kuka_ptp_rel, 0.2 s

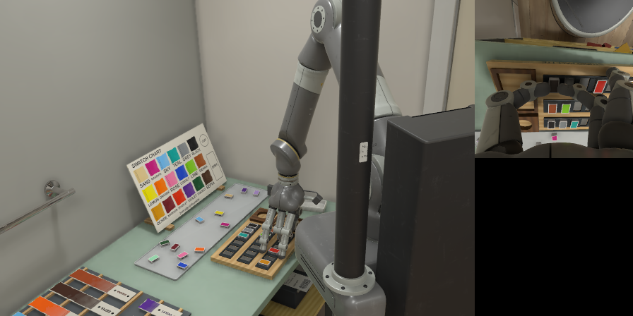R joints 5 41 13 124 -25 21 -115, 474 63 29, -3 4 -100, -69 73 5, 11, tips 0 -18 158, 30 103 172, 0 16 160, -30 102 172. Torso joints 773. Base. Camera -659 500 843, 88 -23 -41, -28 -96 -6

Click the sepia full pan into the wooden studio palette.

PTP_REL {A1 -0.15, A2 0.54, A3 -0.20, A4 -0.24, A5 -0.10, A6 -0.35, A7 0.23}
GRIP(0.0)
SET_index({index_x 0.0, index_y -1.9, index_z 0.8})
SET_middle({middle_x 0.0, middle_y -1.6, middle_z -1.5})
SET_ring({ring_x 0.0, ring_y -2.5, ring_z 1.5})
